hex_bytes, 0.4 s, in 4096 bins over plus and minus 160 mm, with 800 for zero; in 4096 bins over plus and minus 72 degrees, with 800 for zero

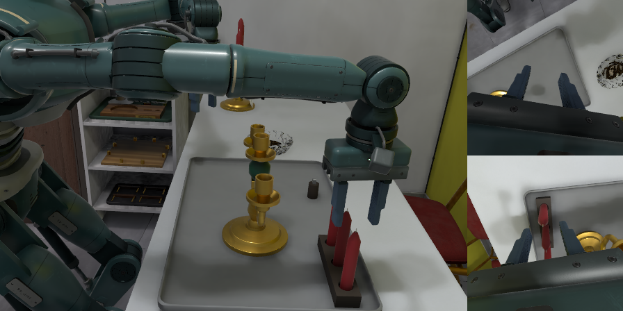R 198 355 575, 0 100 1, -99 0 -13, 47. L -59 328 1016, 0 100 0, 66 0 75, 48. Base. Camera 519, 1 41 91, 100 -4 0

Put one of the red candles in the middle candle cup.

8227DEA4D800800800A2C800800800800800800912800800800
